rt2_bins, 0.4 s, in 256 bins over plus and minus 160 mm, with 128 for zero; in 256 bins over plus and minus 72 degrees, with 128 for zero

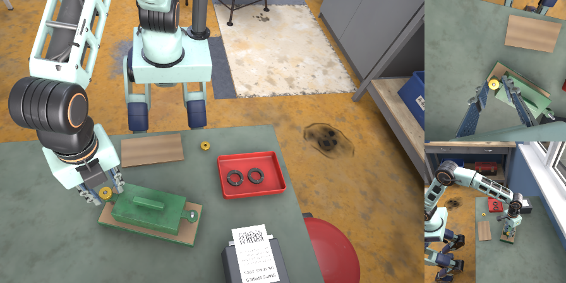R 555 -136 107, 0 0 -100, -46 89 0, 38. Base. Camera 798 14 660, -53 15 -84, 13 99 9

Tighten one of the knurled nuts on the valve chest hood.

0 128 128 128 128 128 207 185 128 128 128
